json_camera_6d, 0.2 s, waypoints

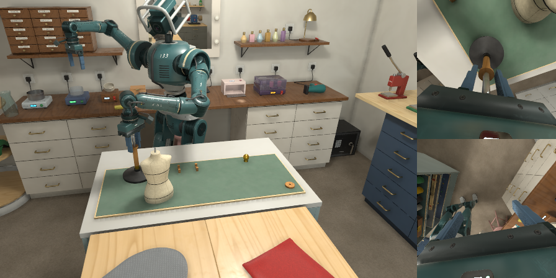R -756 -423 1667, 0 89 45, -77 -29 57, 110. L -310 34 1209, 0 89 46, -46 41 -79, 39. Base. Camera 730, 0 -89 -45
{"right": {"position": [-0.756, -0.423, 1.667], "rotation": [-0.638, 0.348, -0.687, -0.770, -0.293, 0.567], "gripper": 0.110}, "left": {"position": [-0.310, 0.034, 1.209], "rotation": [0.887, 0.209, -0.413, -0.463, 0.405, -0.789], "gripper": 0.039}, "base": [0.000, 0.000, 0.000]}

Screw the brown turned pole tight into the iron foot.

{"right": {"position": [-0.756, -0.423, 1.667], "rotation": [-0.638, 0.348, -0.687, -0.770, -0.292, 0.567], "gripper": 0.110}, "left": {"position": [-0.310, 0.034, 1.208], "rotation": [0.991, 0.060, -0.119, -0.133, 0.454, -0.881], "gripper": 0.039}, "base": [0.000, 0.000, 0.000]}
